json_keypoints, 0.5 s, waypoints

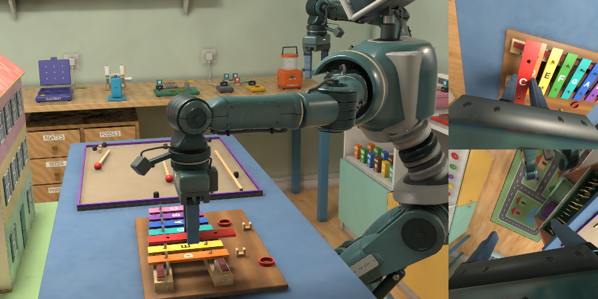R 340 -241 229, 0 0 -100, 0 100 0, 110. L 95 790 98, 2 -1 -100, 70 -72 2, 25. Base. Camera -480 1554 505, 53 -80 -26, -84 -55 -2
{"right": {"points": [339.5, -241.2, 348.6, 339.6, -306.2, 228.5, 339.6, -176.2, 228.6]}, "left": {"points": [92.8, 790.7, 217.5, 110.4, 773.8, 97.9, 79.2, 806.1, 97.2]}, "base": [0.0, 0.0, 0.000]}

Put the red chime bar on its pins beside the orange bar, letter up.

{"right": {"points": [339.5, -241.3, 348.4, 339.5, -306.3, 228.4, 339.5, -176.3, 228.4]}, "left": {"points": [86.1, 803.9, 200.0, 94.6, 796.8, 80.1, 80.7, 811.2, 79.9]}, "base": [0.1, -0.1, 0.000]}
